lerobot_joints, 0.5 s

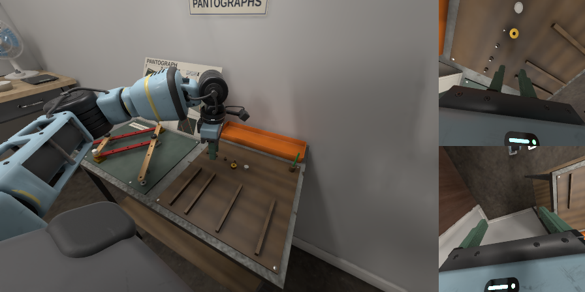R joints 154 48 -88 120 -59 101 -104, 384 -198 228, 0 0 -100, 0 100 0, 110. L joints 121 52 -81 101 -89 99 -17, 525 285 70, -1 0 -100, -92 -40 1, 30. Torso joints 328. Base. Head 34 39. Camera 210 48 414, 64 44 -63, 56 -83 0
{"right_j1.pos": 153.7, "right_j2.pos": 48.3, "right_j3.pos": -87.7, "right_j4.pos": 120.3, "right_j5.pos": -58.6, "right_j6.pos": 101.0, "right_j7.pos": -104.4, "right_grip.pos": 100, "left_j1.pos": 121.0, "left_j2.pos": 51.9, "left_j3.pos": -80.8, "left_j4.pos": 101.3, "left_j5.pos": -88.9, "left_j6.pos": 98.5, "left_j7.pos": -17.1, "left_grip.pos": 27, "t1.pos": 328.3, "forward.pos": 0.0, "left.pos": 0.0, "turn_left.pos": 0.0, "pan.pos": 34.4, "tilt.pos": 39.0}

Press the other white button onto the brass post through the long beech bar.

{"right_j1.pos": 153.8, "right_j2.pos": 48.2, "right_j3.pos": -87.7, "right_j4.pos": 120.4, "right_j5.pos": -58.5, "right_j6.pos": 100.9, "right_j7.pos": -104.3, "right_grip.pos": 100, "left_j1.pos": 119.5, "left_j2.pos": 35.2, "left_j3.pos": -81.9, "left_j4.pos": 87.9, "left_j5.pos": -92.4, "left_j6.pos": 96.5, "left_j7.pos": -14.2, "left_grip.pos": 27, "t1.pos": 328.3, "forward.pos": 0.1, "left.pos": -0.2, "turn_left.pos": 0.0, "pan.pos": 34.4, "tilt.pos": 39.0}
